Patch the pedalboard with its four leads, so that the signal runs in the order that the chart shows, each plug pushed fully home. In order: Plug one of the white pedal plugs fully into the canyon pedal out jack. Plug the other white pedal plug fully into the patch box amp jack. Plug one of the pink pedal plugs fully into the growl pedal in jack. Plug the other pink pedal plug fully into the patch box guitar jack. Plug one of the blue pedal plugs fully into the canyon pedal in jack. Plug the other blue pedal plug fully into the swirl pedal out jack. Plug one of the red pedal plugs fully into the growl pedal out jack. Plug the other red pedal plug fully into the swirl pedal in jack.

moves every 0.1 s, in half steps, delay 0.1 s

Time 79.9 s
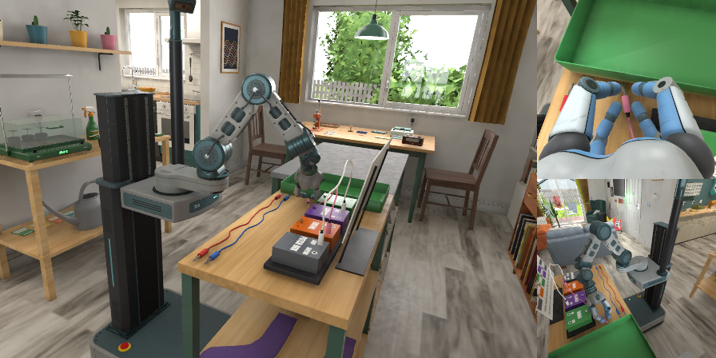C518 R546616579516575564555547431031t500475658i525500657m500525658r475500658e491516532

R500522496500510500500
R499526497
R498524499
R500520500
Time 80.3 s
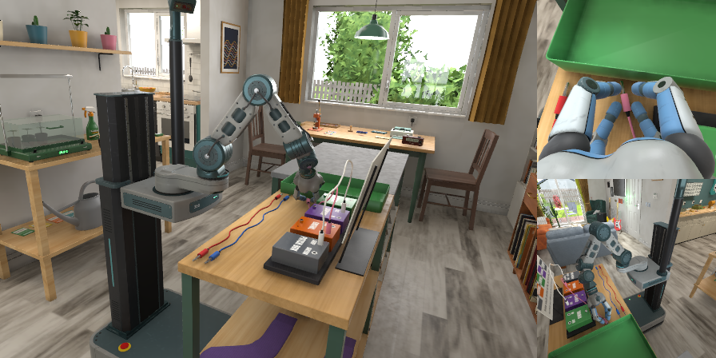C518 R546621579519575563552547429031t500475658i525500657m500525658r475500658e493518532

R500514500
R500510500
hold
Rm500503501r497500501
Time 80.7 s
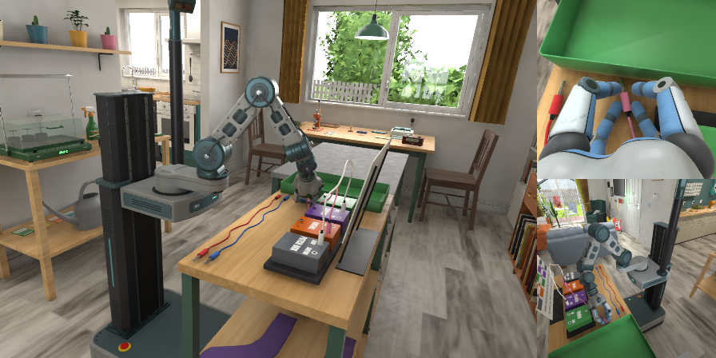C518 R547623579519575563552546429029t500475658i525500657m500523656r477500656e494518532

Rm500504502r496500502
Rt500492500i508500500m500493501r507500501
Rm500489497r511500497
hold
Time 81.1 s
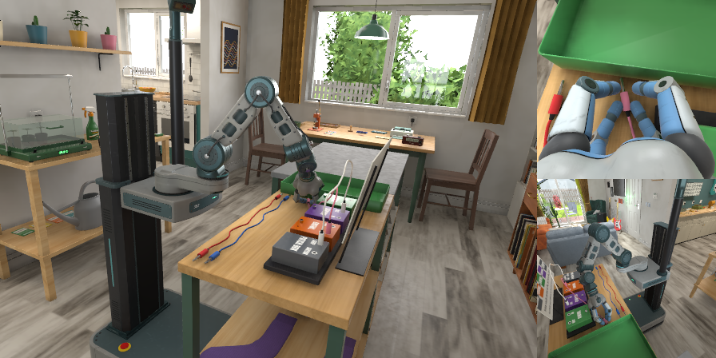C518 R547623578519575563552546428032t500469658i530500657m500520657r480500657e494518532

Rm500493497r507500497
Rm499494498r506500498
hold
hold
hold
hold
hold
Rm500486494r514500494
Rm500485493r515500493
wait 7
R501496503
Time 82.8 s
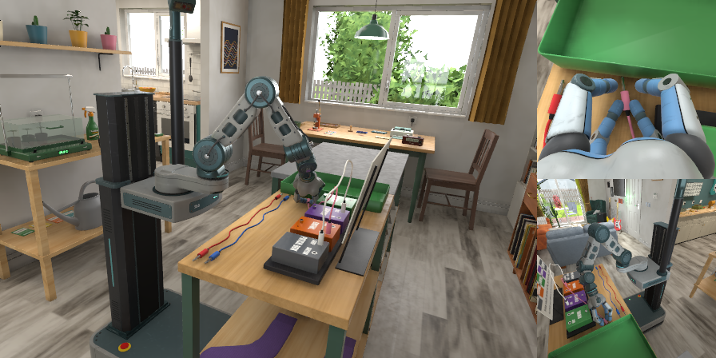C518 R547623578519575563552546428033t500467658i533500657m500519657r481500657e494518532

R501484503
R500462500
R499446493498500499500
R494444460491494495500
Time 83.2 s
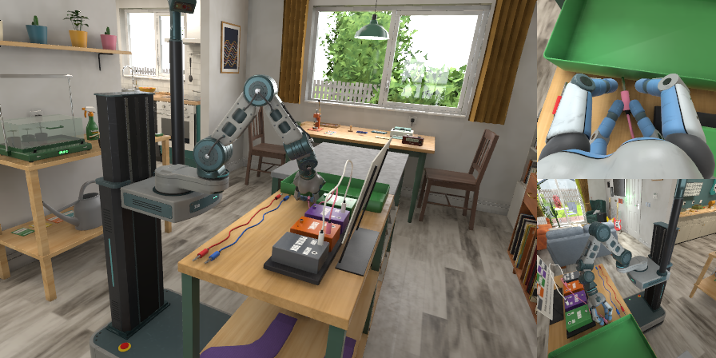C518 R547617578519576563552546428033t500467658i533500657m500519657r481500657e489515532

R492450434484490491500
R495470447487492495500
R497490480
hold
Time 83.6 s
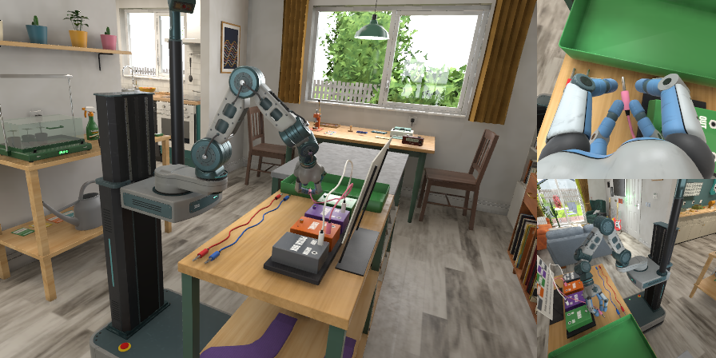C518 R545609568519580557557538427033t500467658i533500657m500519657r481500657e482511530

hold
hold
hold
R494482460488492493500
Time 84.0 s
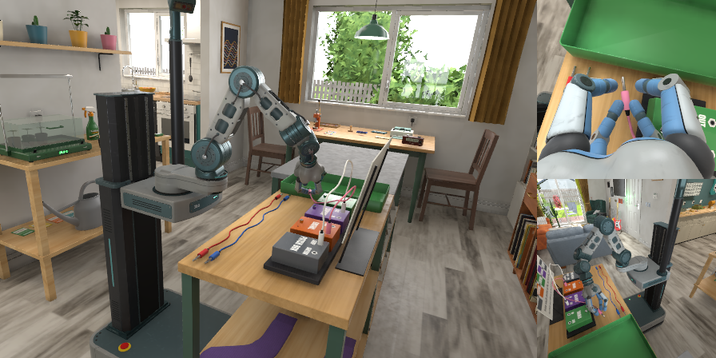C518 R545609568519580557557538428033t500467658i533500657m500519657r481500657e482511530

R487464420475484487500
R482460408471482486500
R482466415470482488500
R483470422468482487500
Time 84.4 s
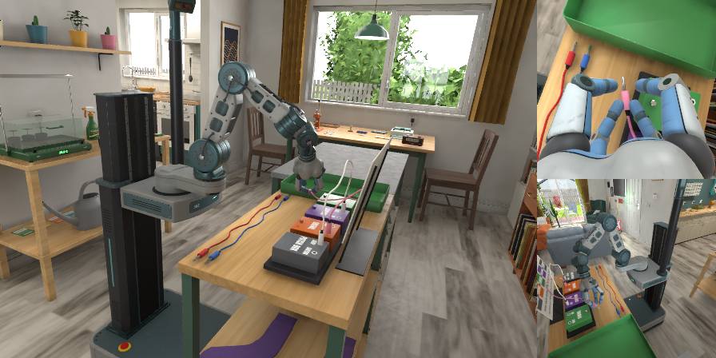C518 R542603553521587545568520429033t500467658i533500657m500519657r481500657e470508528

R479472425469482485500
R480476428468482487500
R481480430468482487500
R481480435468482487500
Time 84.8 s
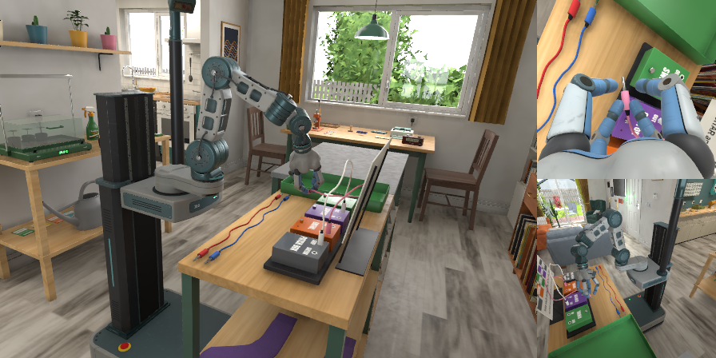C518 R539597536525593527578497437033t500467658i533500657m500519657r481500657e458505529

R479480434468482487500e448498499
R481484435468482487500
R481486435468482487500
R480488437469482485500
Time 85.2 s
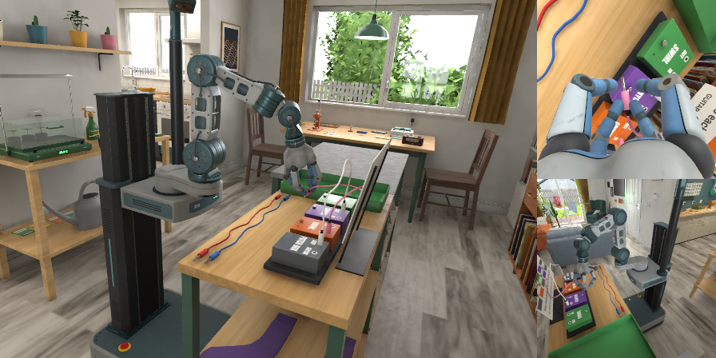C518 R534593521532594509584476452033t500467658i533500657m500519657r481500657e447505529

R477490437471482486500
R476490435470482488500
R478492436468482487500
R481494435469482485500
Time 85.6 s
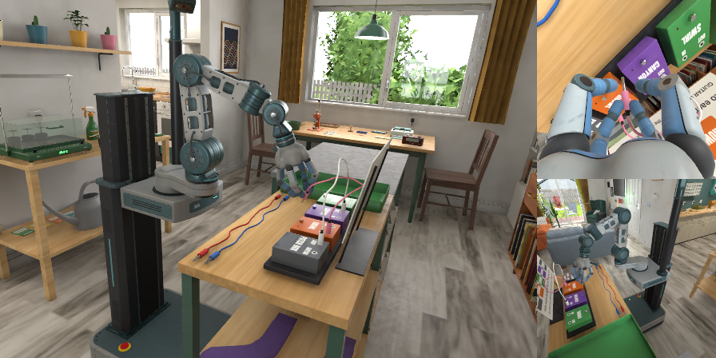C518 R530591507542591494586458471033t500467658i533500657m500519657r481500657e437506530

R480496432469482485500
R477500428469484485500
R478502427471484486500
R481502421471482486500
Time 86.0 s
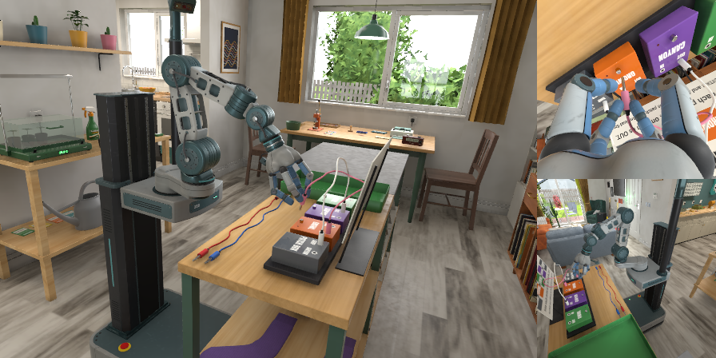C518 R525590491553582480583445494033t500467658i533500657m500519657r481500657e430507529

R483506413468482487500
R487510406469482485500
R495514401471484486500
R507518399478488490500
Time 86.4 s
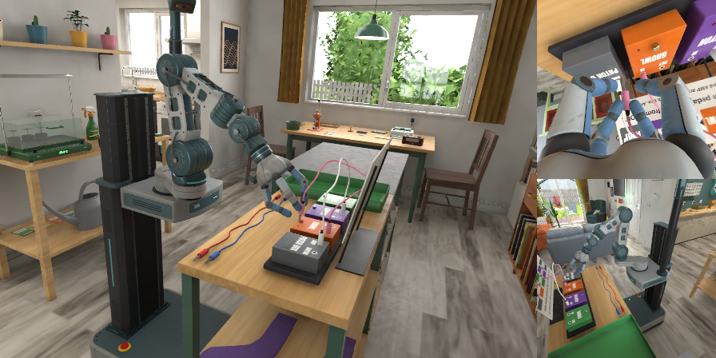C518 R523592472564571471577439519033t500467658i533500657m500519657r481500657e431505521

R521522407486492492500
R535522428492496493500
R538520450
R529512477
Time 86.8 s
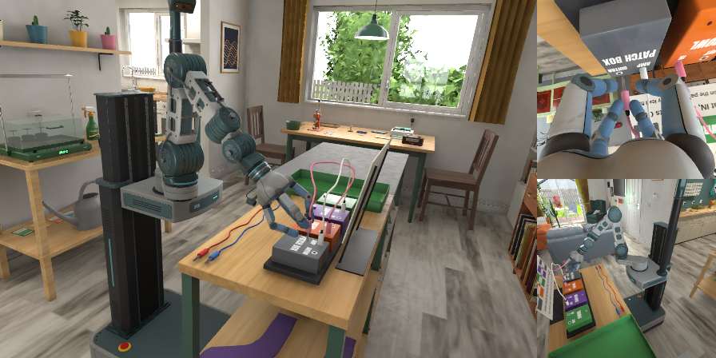C518 R528596453569565468573438529033t500467658i533500657m500519657r481500657e442507507

R512504495500500500500
hold
hold
hold
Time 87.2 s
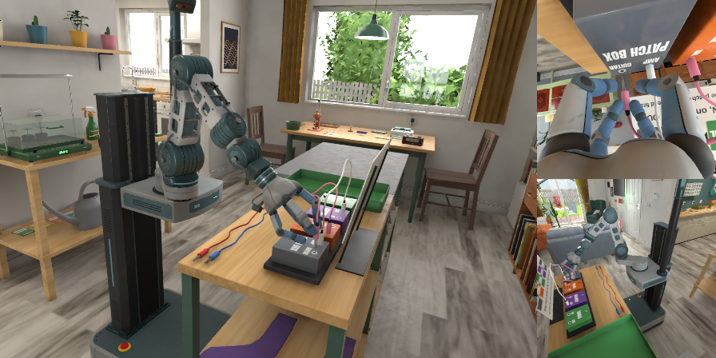C518 R530597452569565467572438529033t500467658i533500657m500519657r481500657e444507506

hold
hold
hold
R501506498503502499500
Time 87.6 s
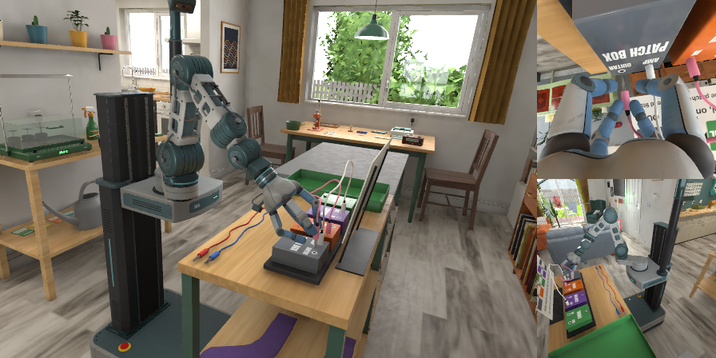C518 R530597452569565467572438529033t500467658i533500657m500519657r481500657e444507506

R500510500504504497500
R500512500
R500512500
R500512500
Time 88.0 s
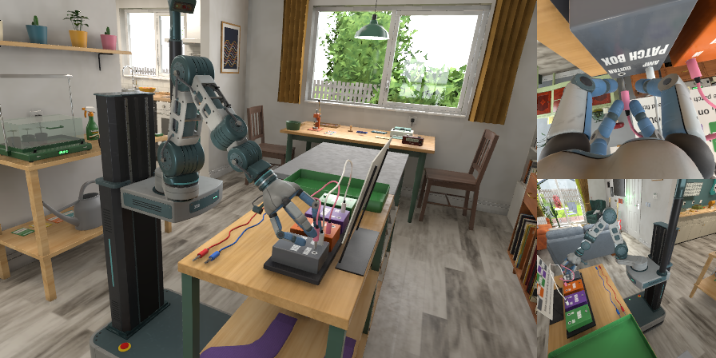C518 R530599452569564467572436527033t500467658i533500657m500519657r481500657e445507505

R500512500
R500508500
hold
hold
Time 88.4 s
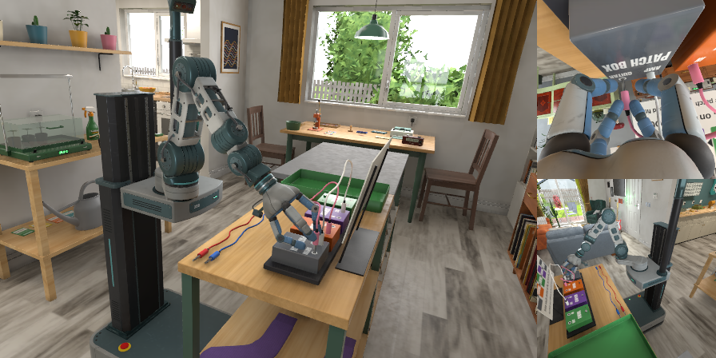C518 R530601452569564467572436527033t500467658i533500657m500519657r481500657e446508504

hold
R500508500
R500514500
R500516500
R499516502
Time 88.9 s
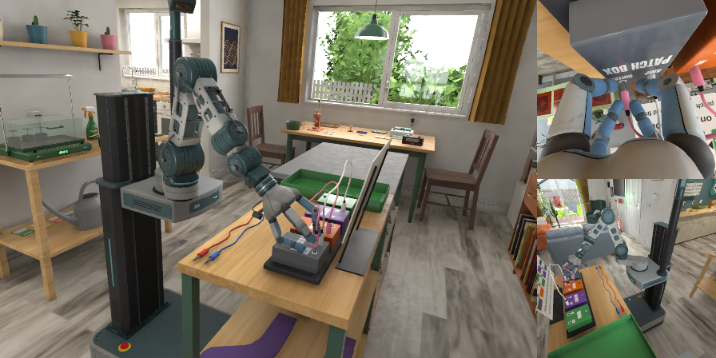C518 R530603452569564467572436527033t500467658i533500657m500519657r481500657e447508503

R499514502502500501500
hold
Rt500497501
Rt500495501
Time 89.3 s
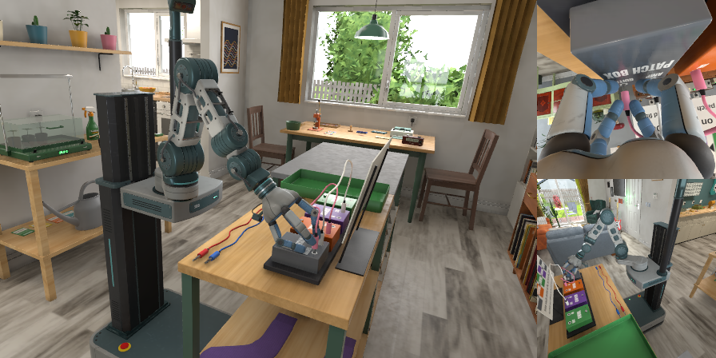C518 R530604452569564467572436527031t500469657i533500657m500519657r481500657e448509502

Rt500493502
Rt500492502
Rt500494503i498500500m500507499r493500499
hold
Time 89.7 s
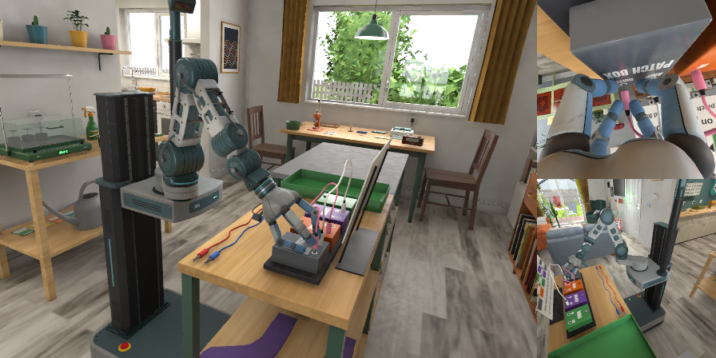C518 R530604452569564467572436527031t500469657i533500657m500519657r481500657e448509502

Rt500495504m500507499r493500499
Ri499500500m500507499r492500499
Rm500507501r494500501
Rt500494501m500504501r497500501
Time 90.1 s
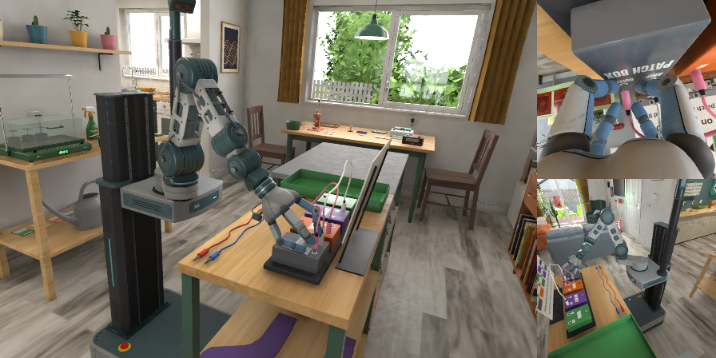C518 R530604452569564467572436527038t500470659i531500657m500528656r472500656e448508502

Rt500493500m500501501
Rt500492499
Rt500491499
hold
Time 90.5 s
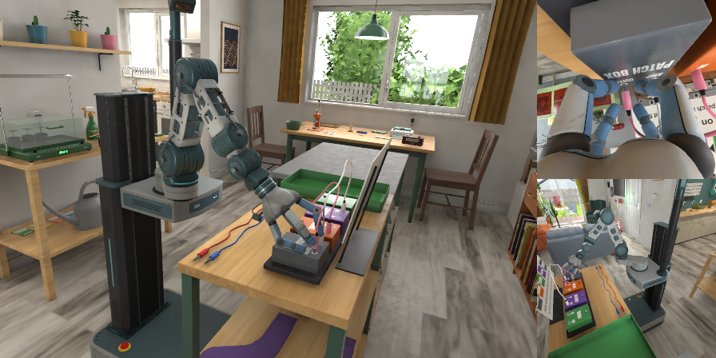C518 R530604452569564467572436527042t500469657i531500657m500530657r470500657e448509502

Rt500493501
Rt500494503
Rt500496505
Rt500501505
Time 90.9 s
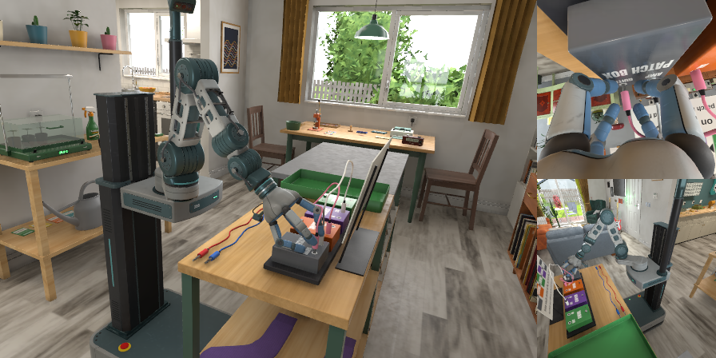C518 R531604452569564467572436527043t500468656i531500657m500530657r470500657e448509502

R504496497500496509500t500502504
R511476492497488521500t500499503
R515458490495482529500t500498501
R512450491496480532500t500499498
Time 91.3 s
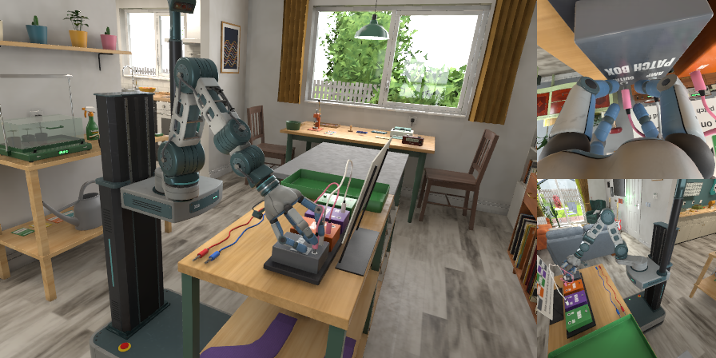C518 R531601451564571470577445532041t500470661i531500657m500529657r470500657e447508504

R510462494496486523500t500500497m500501501
R505482498499494511500
hold
hold
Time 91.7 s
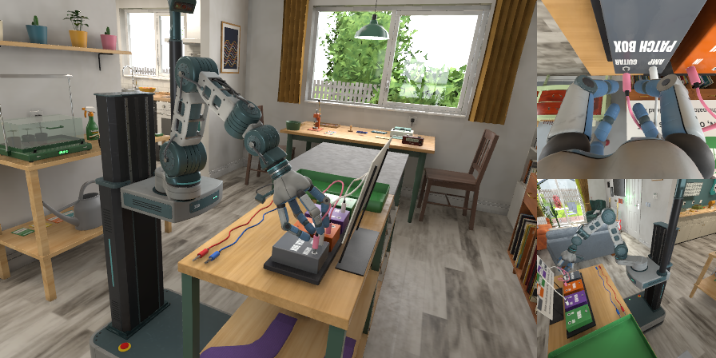C518 R532595450556579474581456540041t500470658i531500657m500529657r470500657e448508506

hold
hold
Rr499500501
hold
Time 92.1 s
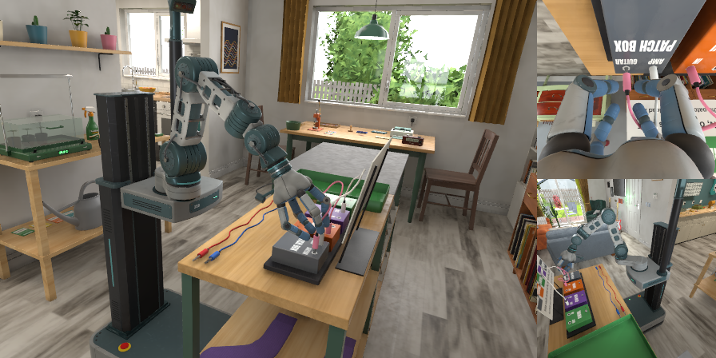C518 R533595450556579474581456540041t500469658i531500657m500529657r470500657e448508506

Rt500510499i491500500m500492500r507500501
Rt500510503i493500501m500493501r507500501
Rt500510502i493500501m500493501r507500501
Rt500513500i493500501m500493501r507500501
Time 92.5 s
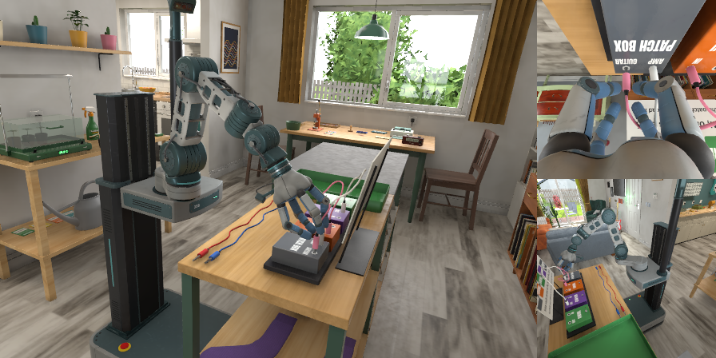C518 R533595450556579474580456540027t500478659i525500658m500524658r475500658e448508506

Rt500512497i493500500m500493500r507500500
Rt500508498i493500500m500493500r507500500
Ri492500500m500492500r508500500
Rt500502499i492500499m500492499r509500499
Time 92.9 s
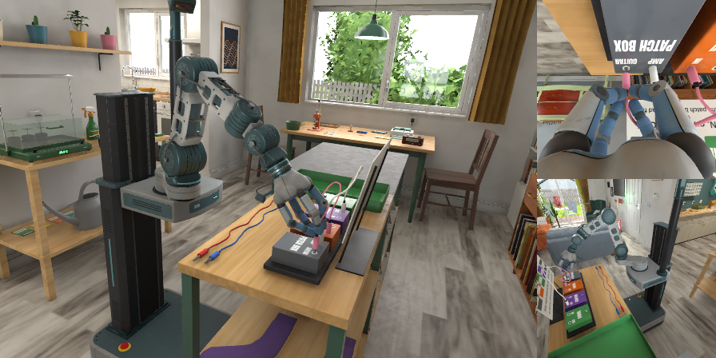C518 R533595450556579474581456540008t500489658i517500658m500516658r482500659e448508506

hold
hold
hold
R500506500
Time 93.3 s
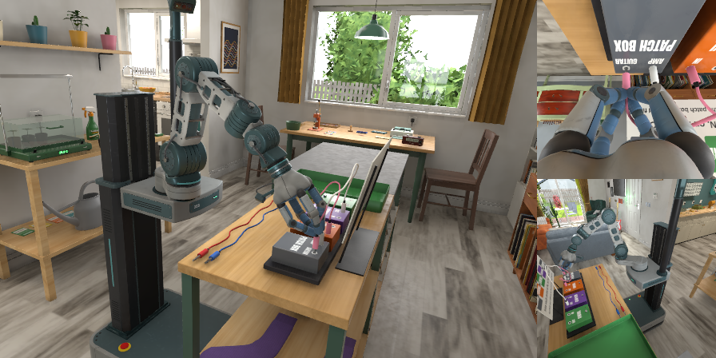C518 R533595450556579474581456540005t500489658i513500659m500513659r487500659e447508506

R499512502t500501500
R497516501i497500499
R500518500t500502500
R500522500t500502499
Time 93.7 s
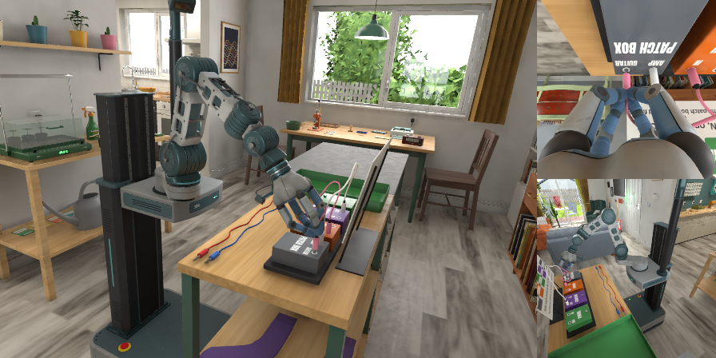C518 R532596450556578474580456540003t500490658i513500659m500513659r487500659e448508505

R502526501
R502530501
R504530500t500499500
R502528501i496500498m500492496r504500498
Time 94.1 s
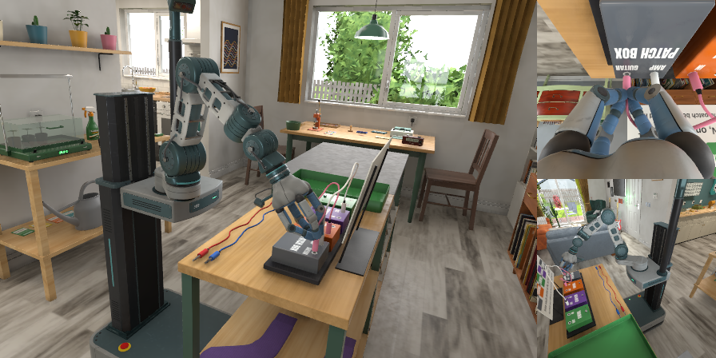C518 R532599450556578473580456540004t500491657i513500659m500513659r487500659e449508504

R502526501t500500501m500489495
R502520501i494500498m500486493r506500497
Ri492500497m500485493r509500496
Ri495500498m500484492r510500495
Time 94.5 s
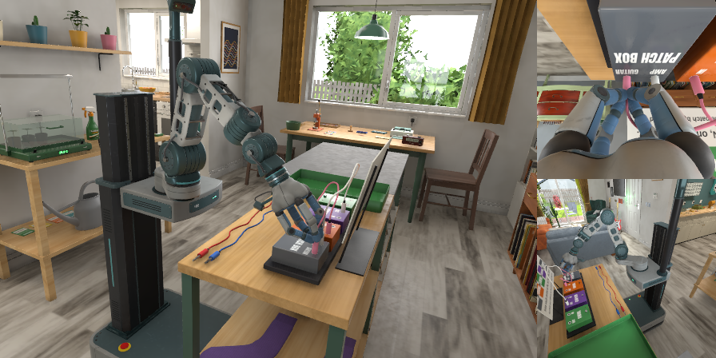C518 R532600450557578473580456540003t500491657i512500659m500513659r487500659e449508504

hold
hold
hold
R504510500
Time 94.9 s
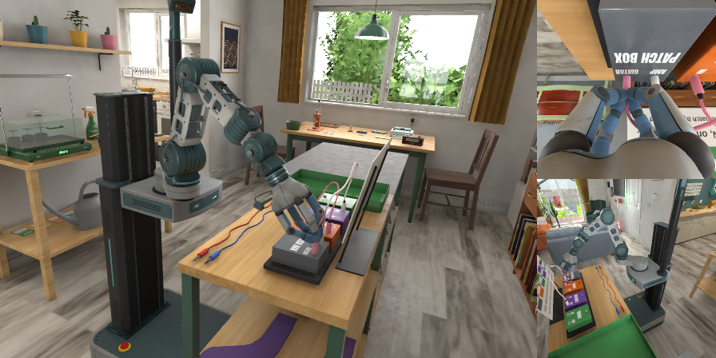C518 R532600450557578473580456540003t500491658i512500659m500513659r487500659e449508504

R504500500
R503496499
R503496499t500501499i497500499m500495498r504500498
R502496501m500494497
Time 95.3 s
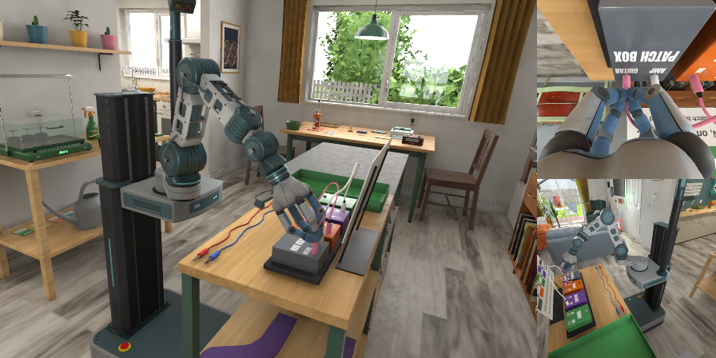C518 R532600450556579474581456540004t500490658i513500659m500512659r487500659e449508504

R502496501t500501499m500496498r503500499
Rm500497498
hold
Rt500495499i503500498m500503498r498500498
Rt500483499i513500498m500515498r485500497
R497496501t500484500m500517498r483500497
R491488504t500490500i510500500m500516498r489500499
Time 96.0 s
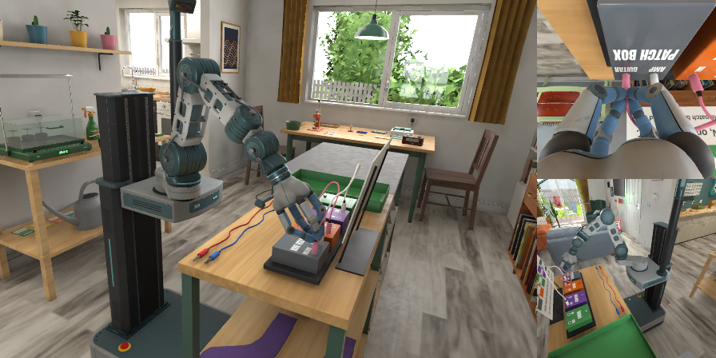C518 R532599450556579474581456540021t500479657i519500658m500519657r480500657e449508504

R485478508m500511498
R473462512m500507499r501500501
R463452521502502501500m500504500
R455458546509508505500m500500501
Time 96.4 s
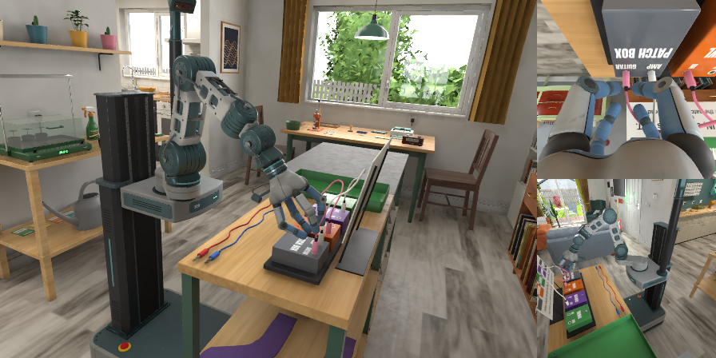C518 R528593452556579474581456540040t500474657i525500658m500532655r473500657e441506510

R453468574519514508500m500496502
R463480594526518512500m500494502
R475488600529522514500m500494501
R487494600529522514500
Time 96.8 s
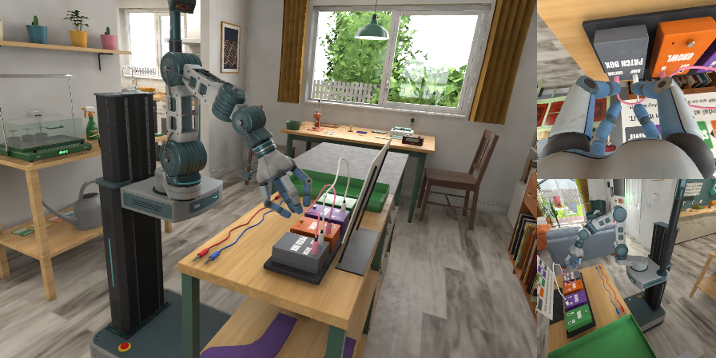C518 R519586469549585479587456524036t500474657i525500658m500529657r474500657e432505522

R490498597528522515500
R493500592531522515500
R498500588531524515500e504500505
R501502582529524514500
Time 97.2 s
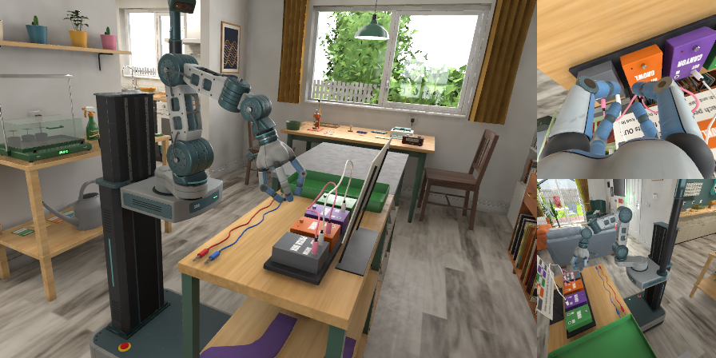C518 R517586489538592491592462500034t500474657i525500658m500526657r474500657e430506526

R501504582529522514500
R502504581529522514500
R504504577529522514500
R504506575531522515500
